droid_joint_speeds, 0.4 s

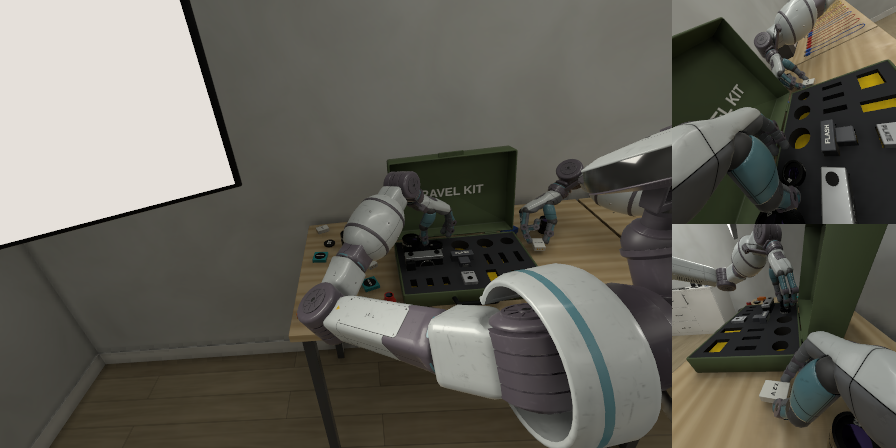R joints 96 48 -64 74 122 -87 -36, 728 -253 836, -56 22 -80, 37 93 0, 14, tips 21 33 153, 23 82 155, 9 54 86. L joints 93 38 -50 98 81 -76 -23, 770 86 899, 3 0 -100, -34 94 -1, 67, tips 22 -14 153, 34 -101 155, 9 -101 155. Torso joints 347. Base. Camera -223 477 1601, 86 -6 -51, -15 -98 -14

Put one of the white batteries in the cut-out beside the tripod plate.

[0.03, 0.16, 0.05, 0.48, -0.15, 0.02, -0.09, 1.00, 0.000, 0.000, 0.000, 0.000, 0.000, 0.000, 0.000, 0.000, -0.008, 0.06, 0.12, 0.08, 0.10, 0.08, -0.08, 0.09, 0.44, 0.000, 0.000, 0.000, 0.000, 0.000, 0.000, 0.000, 0.000, 0.000, 0.000, 0.000, 0.000, 0.000]
